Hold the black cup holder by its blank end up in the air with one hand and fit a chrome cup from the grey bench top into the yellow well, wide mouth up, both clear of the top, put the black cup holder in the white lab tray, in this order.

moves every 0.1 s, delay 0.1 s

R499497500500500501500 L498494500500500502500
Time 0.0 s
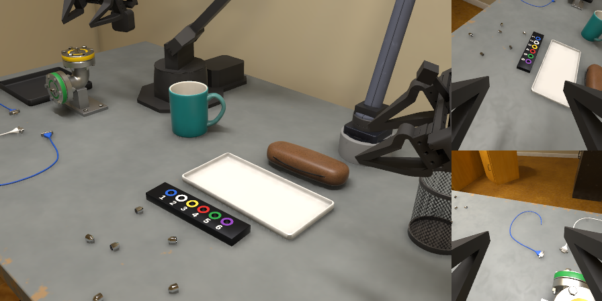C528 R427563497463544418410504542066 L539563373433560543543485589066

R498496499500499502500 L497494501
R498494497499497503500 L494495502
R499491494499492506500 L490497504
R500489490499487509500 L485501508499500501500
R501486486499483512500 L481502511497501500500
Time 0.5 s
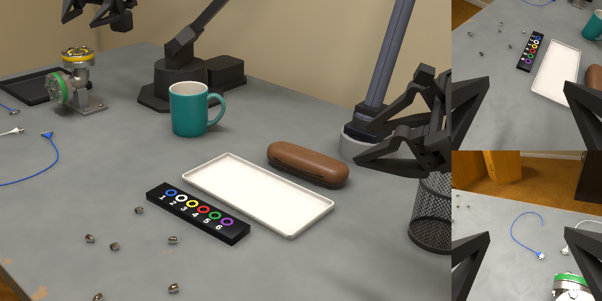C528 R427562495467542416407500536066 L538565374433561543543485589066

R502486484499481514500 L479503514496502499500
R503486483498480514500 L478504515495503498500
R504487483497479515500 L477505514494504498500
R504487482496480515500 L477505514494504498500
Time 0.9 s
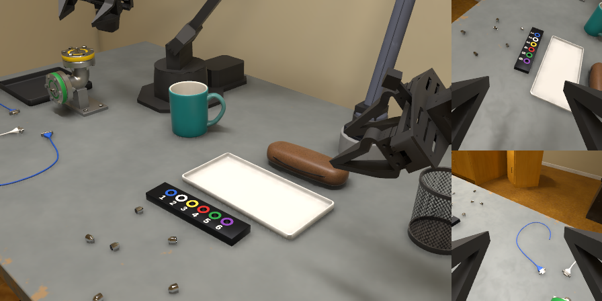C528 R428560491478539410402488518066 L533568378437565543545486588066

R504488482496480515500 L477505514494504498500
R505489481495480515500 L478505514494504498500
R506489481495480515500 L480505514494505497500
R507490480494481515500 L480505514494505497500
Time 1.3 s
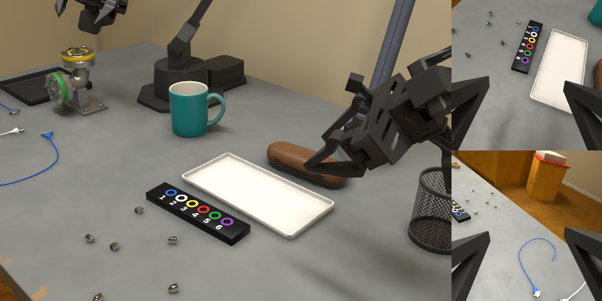C528 R431558485496533406405471494066 L526573383443571541549489587066

R508491480494481515500 L479506514494505497500
R508492479493481516500 L479506514494505497500
R509493478492481516500 L478507514494505497500
R510494477491482516500 L478506514494505497500
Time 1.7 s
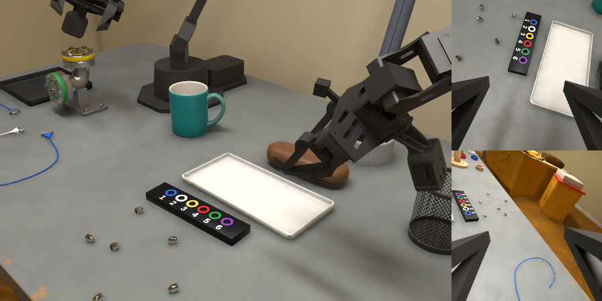C528 R434557478511527404414454477066 L521577387449577539552491585066

R512495476491482515474 L478506514494504497500
R513497476491483515500 L479506514494504497500
R513499475490483515500 L479507514494504497500
R514500475490483515500 L479507514494505497500
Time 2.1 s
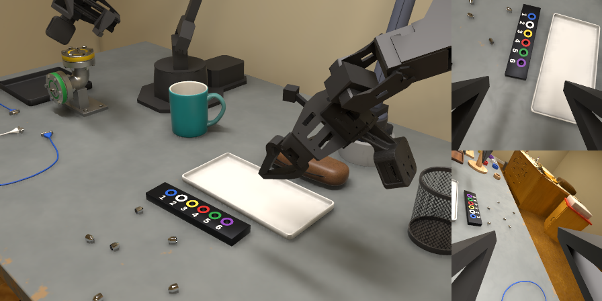C528 R439558471526522406429439466045 L515582391456582536555494583066

R515501474489484515500 L479507513495505497500
R517502473488484515500 L479506513495505497500
R519504472488484515500 L479507513494504497500
R521506471487484515500 L479507513494504497500
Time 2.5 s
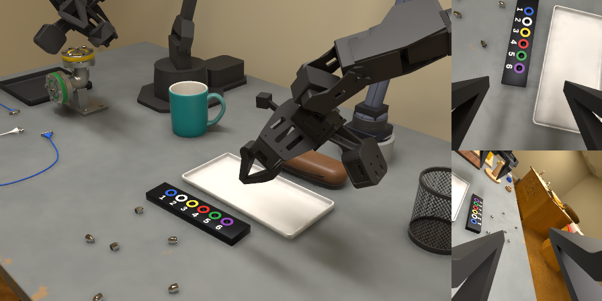C528 R445560463541516410447424462040 L510587395462587533559495581066

R523508471487485514500 L480507513494504497500
R525510471486485514500 L480507513495505497500
R527512471486485513500 L480507511495504497500
R529514470485486513500 L480507511495504497500
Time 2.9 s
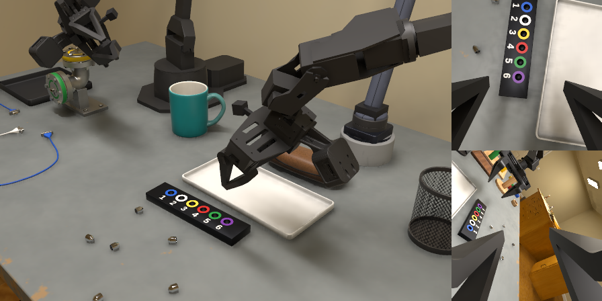C528 R453563455553512416465413465040 L505591398468590529562497578066

R531516470484486513500 L481508511494504497500
R533518470484486513500 L481508511495504498500
R536520471484486513500 L481509512496503498500
R538523472484487512500 L481509511
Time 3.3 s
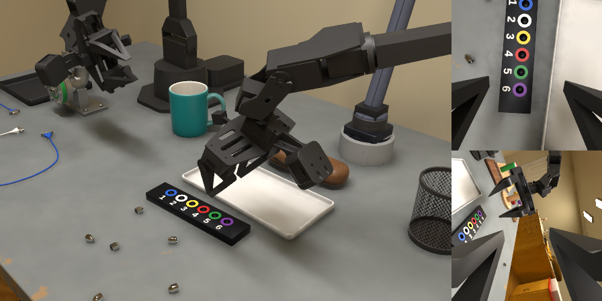C528 R465571446567507426485404478040 L499598402475594524565498576066

R539524473484488511500 L482509509499501501500
R534522476485490509500 L484507507
R526517481489492507500 L487503505
R516510486492495504500 L490499504500500503500
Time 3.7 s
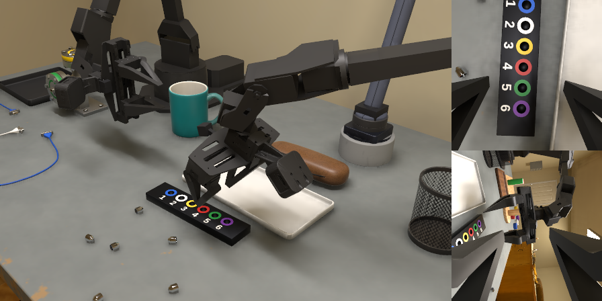C528 R477579439575504434498400492040 L496603403477594523566498575066

hold
hold
hold
hold
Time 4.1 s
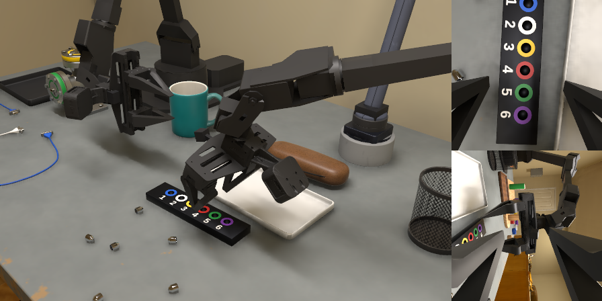C528 R479581437577504436500400494040 L495605404477595523566498575066

L492492502
L490495503
L488502503
L488508503500500503500
L489509503
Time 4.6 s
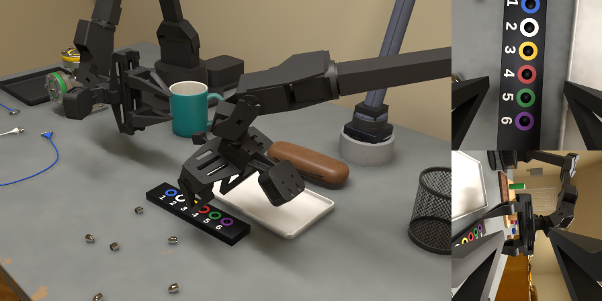C528 R479581437577504436500400494040 L494608404477595523566498575066

L490506503
L491500503500500504500
L491495503500500504460
L492492503500500504460
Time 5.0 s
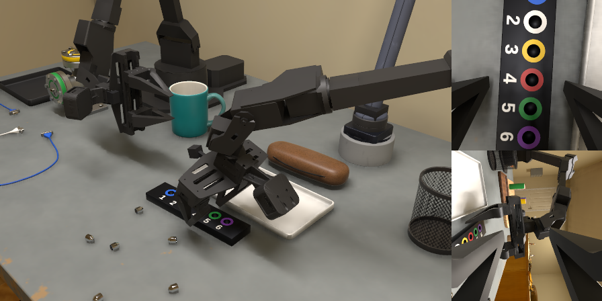C528 R479581437577504436500400494040 L492612404476595522565499576063

L494491503501500503460
L494490503501500503460
L495490502501500503460
L495490502501500503490
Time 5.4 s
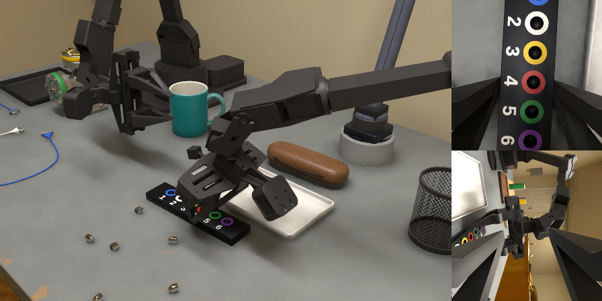C528 R479581437577504436500400494040 L492612404476595522565499576044

L495489502501500503490
L494483502501500504490
L495475503
L499464503
L505452505
L513435509
L520420514
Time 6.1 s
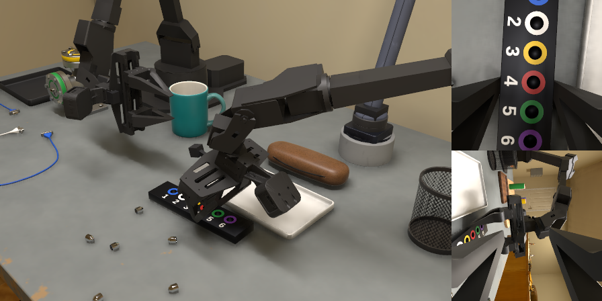C528 R479581437577504436500400494040 L495609404478595521565498576044

L527413520501500506500
L531413523
L527416524501500506500
L520421522
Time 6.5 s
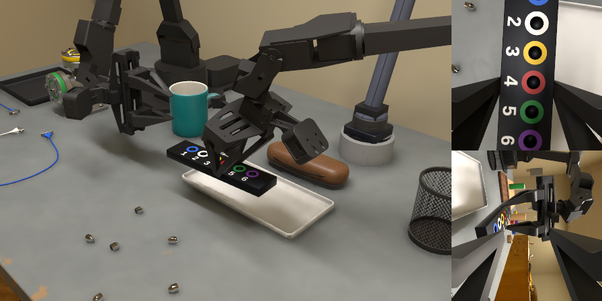C528 R479581437577504436500400494040 L504589410477595521565499576044

L510441515
L501459509501500504500
L496470504
hold
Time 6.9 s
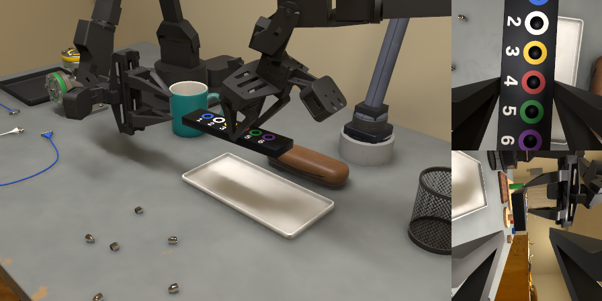C528 R479581437577503436500400494040 L507581414477595520565499576044

L496479501
hold
R500496498498500501500
R505498498499500500500
R512499497
R520499491
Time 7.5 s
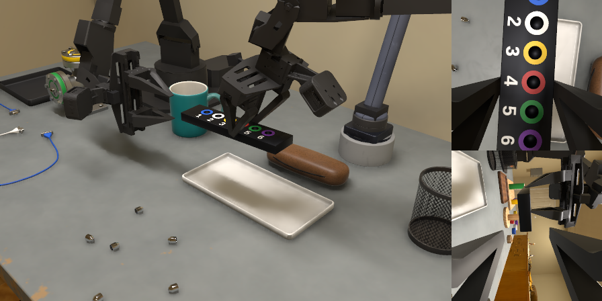C528 R480581437577503436500400494040 L507581414477595520565499576044

R526499484498499501500
R526498481
R522497481
R514496485
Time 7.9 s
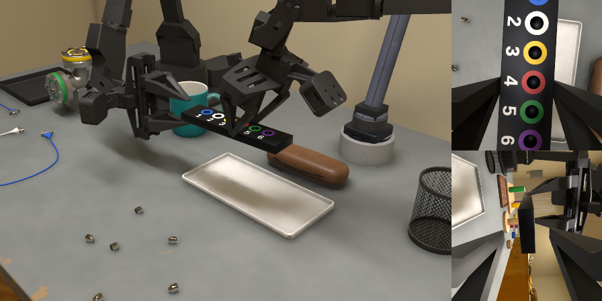C528 R488582433578504437500400494040 L507580414477595520565499576044

R508496488
hold
hold
hold
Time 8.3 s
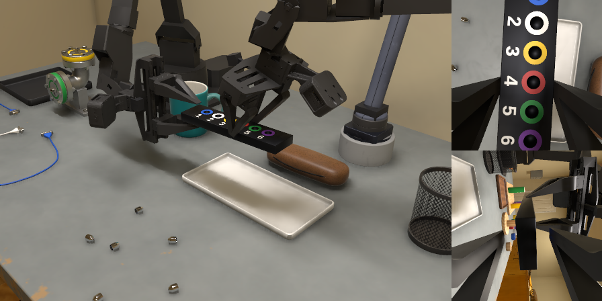C528 R491582431577503437500400495040 L507580414477595520565499576044

R499497496498501500460
hold
hold
hold
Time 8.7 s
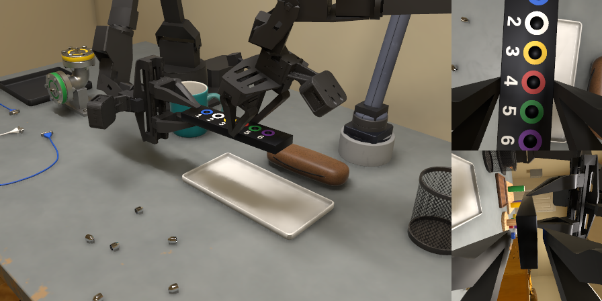C528 R490582431577503436500400495024 L507580414477595520565499576044

hold
R500496498
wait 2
L497482501502500504516
hold
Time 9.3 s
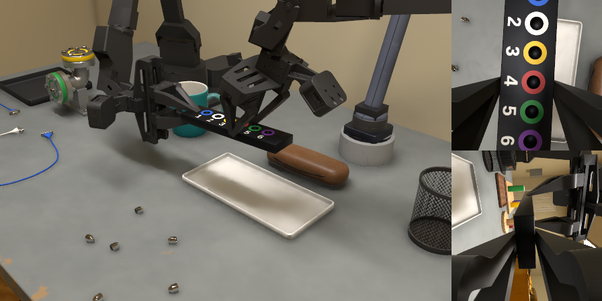C528 R490582430577503436500400495013 L507580414477595520565499576044

hold
hold
hold
hold
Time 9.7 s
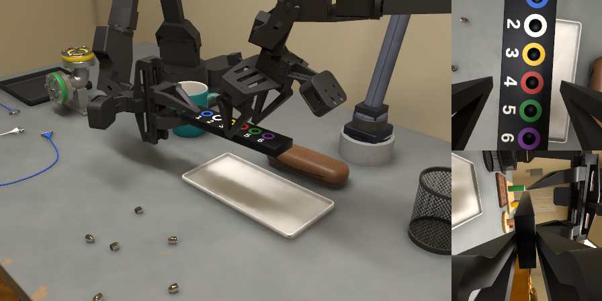C528 R490582430577503436500400494013 L507580414477595521565499576060

L497478500501500505500
L497470499502500506500
L497460495500503507500
L496449487498508509500
L494448480495513510500
L492459476492516509500
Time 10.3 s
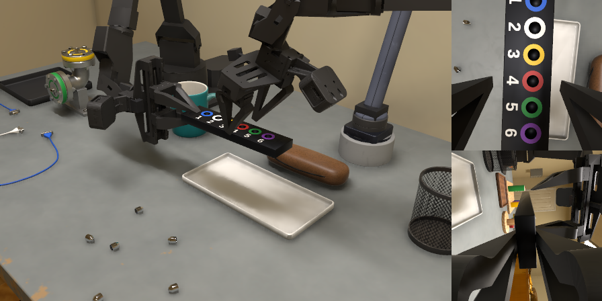C528 R490582430577503436500400494013 L507576413476595520569502572060

L491471476491517508500
L491476478490518507500
L491480479490519507500
L490484479489520507500
